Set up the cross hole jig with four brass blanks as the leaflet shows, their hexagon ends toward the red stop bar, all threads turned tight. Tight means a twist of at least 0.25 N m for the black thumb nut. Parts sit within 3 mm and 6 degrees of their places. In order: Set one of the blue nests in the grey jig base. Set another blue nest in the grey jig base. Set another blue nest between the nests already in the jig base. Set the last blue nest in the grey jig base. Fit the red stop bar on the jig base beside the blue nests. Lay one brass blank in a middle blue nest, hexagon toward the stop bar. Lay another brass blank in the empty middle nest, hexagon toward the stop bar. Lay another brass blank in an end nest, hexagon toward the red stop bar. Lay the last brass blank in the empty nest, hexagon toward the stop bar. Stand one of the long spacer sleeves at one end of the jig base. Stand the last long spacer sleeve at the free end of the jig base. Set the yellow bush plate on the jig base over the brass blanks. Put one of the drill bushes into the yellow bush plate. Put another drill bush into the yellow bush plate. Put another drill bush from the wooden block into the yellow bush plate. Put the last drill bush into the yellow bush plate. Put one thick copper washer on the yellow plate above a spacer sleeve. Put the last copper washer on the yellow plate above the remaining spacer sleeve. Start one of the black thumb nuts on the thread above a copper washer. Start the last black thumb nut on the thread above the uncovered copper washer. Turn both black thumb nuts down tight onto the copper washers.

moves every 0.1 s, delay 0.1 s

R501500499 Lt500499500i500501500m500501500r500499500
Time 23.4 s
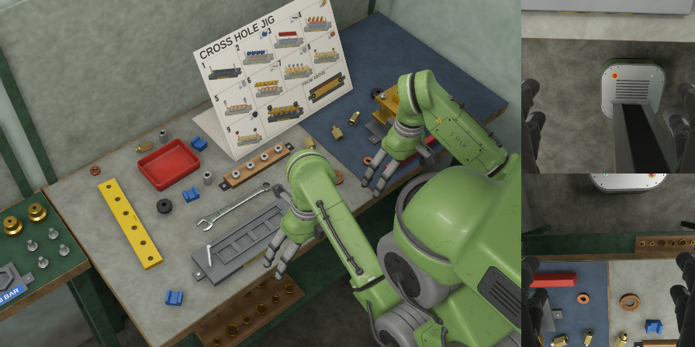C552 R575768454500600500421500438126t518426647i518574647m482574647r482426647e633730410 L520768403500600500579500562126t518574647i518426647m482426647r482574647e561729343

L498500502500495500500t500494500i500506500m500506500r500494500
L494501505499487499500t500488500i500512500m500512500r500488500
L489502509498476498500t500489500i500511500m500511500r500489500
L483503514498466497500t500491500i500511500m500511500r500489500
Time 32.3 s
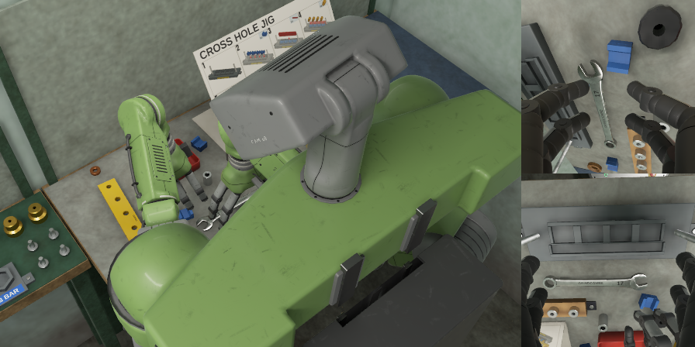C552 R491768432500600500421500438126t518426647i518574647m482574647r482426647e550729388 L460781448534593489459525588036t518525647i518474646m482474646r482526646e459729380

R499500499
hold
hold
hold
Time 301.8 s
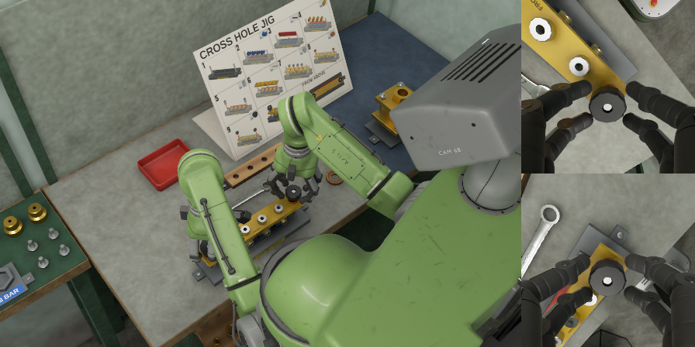C552 R518775446501600500600499493032t519476647i518524647m482524646r482476646e576726397 L472775410500600500510500400032t518524647i518476646m482477646r482524647e504741345

R501499500500443500500 L500500499500443500500
R501499500500443500500 L500499499500443500500
R501500499500447500500e499502501 L501499499500447500500e502488497
R501500499500467500500 L501499499500467500500
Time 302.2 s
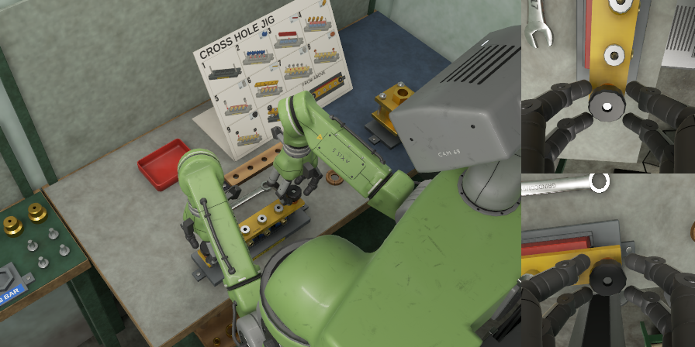C552 R518775446500600500578500563032t519476647i518524647m482524646r482476646e576725397 L472775410500600500574500433032t518524647i518476646m482477646r482524647e504740345

R501499499500488500500 L501499499501488501500
R501500499500498500500 Le500497499
L501499500500500500500
hold
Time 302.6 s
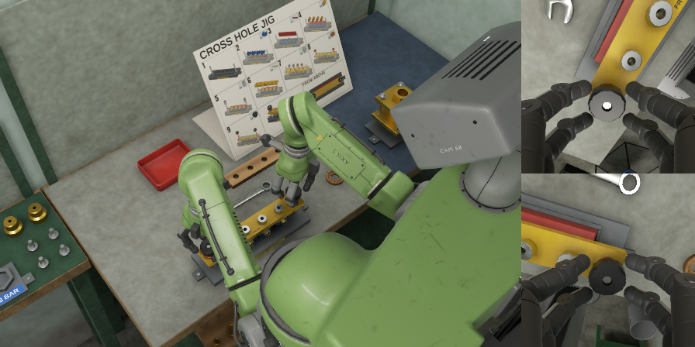C552 R518775446500600500556500583032t519476647i518524647m482524646r482476646e576726397 L472775410499600500590501457032t518524647i518476646m482477646r482524647e504738344

hold
Rt500503500i500497500m500498500r500502500 L500500499t500497500i500502500m500502500r500497500
R500500499t500509500i500492500m500493500r500508500 Lt500491500i500508500m500507500r500491500
Rt500506500i500495500m500495500r500506500 Lt500498500i500502500m500502500r500497499
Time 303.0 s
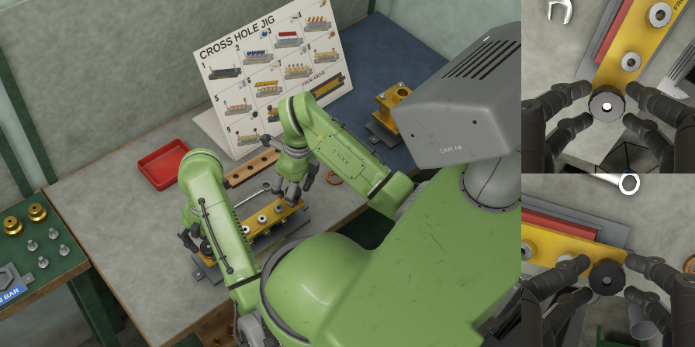C552 R518775446500600500556500583029t519478647i518523647m482523646r482477646e576726397 L472775410500600500590500457029t518522647i518477646m482478646r482522647e504737344

R501500499500504500500t500506498i500492498m500492498r500508498 L501500499500503500500t500493498i500511497m500511497r500488496
R501500499500522500500t500511495i500484494m500484494r500516494 L501500499500522500500t500488495i500519493m500519493r500481492
R501499499500541500500t500515493i500478490m500478491r500522491 L501500499500542500500t500490496i500515495m500514495r500487495
R501499499500551500500t500514494i500479491m500480492r500521491 L501499499500551500500t500491496i500515494m500513495r500488495
